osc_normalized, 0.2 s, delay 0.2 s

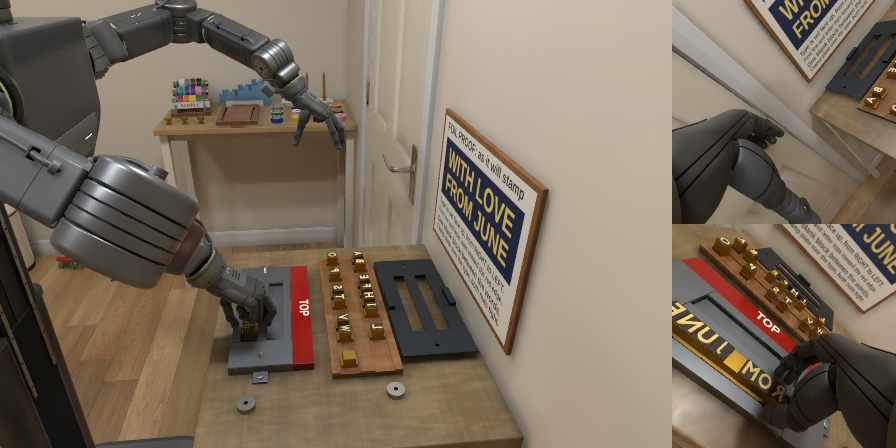R 382 -124 35, 0 1 -100, 100 -2 0, 31, tips 12 17 104, 20 61 105, 5 61 105, -8 33 55, -18 33 49. L 529 264 213, 0 0 -100, -97 26 0, 81, tips 13 10 103, 18 -89 104, 3 -90 105, -11 -90 102, -24 -88 86. Base. Camera 462 -766 555, 9 88 -47, 99 -11 0

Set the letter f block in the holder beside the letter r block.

[0.167, 0.060, 0.040, 0.000, 0.000, 0.000, 0.22, 0.000, 0.000, 0.000, 0.000, 0.000, 0.000, 0.000, 0.000, 0.000, 0.000, 0.000, 0.000, 0.000, 0.000, 0.000, 0.000, 0.000, 0.000, 0.000, 0.000, 0.000, -1.00, 0.000, 0.000, 0.000, 0.000, 0.000, 0.000, 0.000, 0.000, 0.000, 0.000, 0.000, 0.000, 0.000, 0.000, 0.000, 0.000, 0.000, 0.000]
